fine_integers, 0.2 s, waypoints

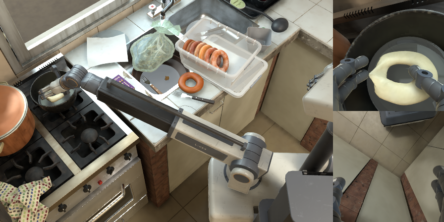R 439 -210 896, 0 0 -100, 11 99 0, 126, tips 0 -75 146, 12 74 147, -12 74 147. L 337 961 963, 24 66 -72, 69 -63 -35, 60, tips 0 39 145, 12 -37 146, -12 -38 147. Camera -544 403 2146, 56 5 -83, 5 -100 -3
43870,-21042,89632,-1679,-31341,-27,12610,0,-7488,14559,1152,7362,14674,-1151,7362,14674,33654,96148,96283,-23201,-8498,-6441,5952,0,3899,14540,1151,-3749,14631,-1152,-3776,14672

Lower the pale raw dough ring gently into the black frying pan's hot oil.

43871,-21078,89623,-1680,-31339,-47,12610,0,-7487,14560,1151,7360,14675,-1151,7360,14675,33552,94546,99224,-23196,-8500,-6440,6024,0,3947,14516,1152,-3722,14638,-1151,-3772,14677
